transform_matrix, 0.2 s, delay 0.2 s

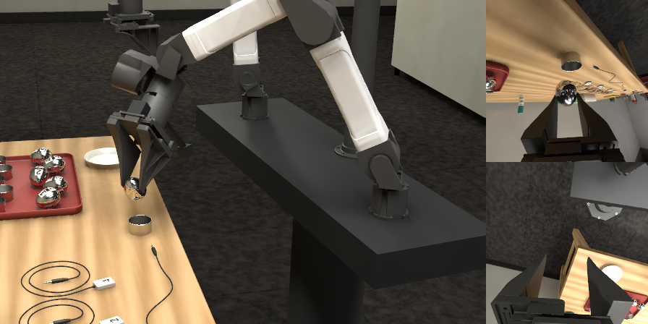R 285 -423 193, -1 -2 -100, -4 100 -1, 75. L 477 133 86, 59 48 -65, -62 78 3, 36. Camera 819 1412 622, -37 -86 -35, -92 38 3
right matrix: -0.999 -0.042 -0.014 0.285 -0.041 0.999 -0.016 -0.423 0.014 -0.015 -1.000 0.193; gripper: 0.075
left matrix: -0.521 -0.620 0.587 0.477 -0.387 0.784 0.485 0.133 -0.761 0.025 -0.648 0.086; gripper: 0.036

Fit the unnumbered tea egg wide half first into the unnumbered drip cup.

left matrix: -0.398 -0.553 0.732 0.476 -0.225 0.833 0.506 0.147 -0.889 0.036 -0.456 0.075; gripper: 0.033
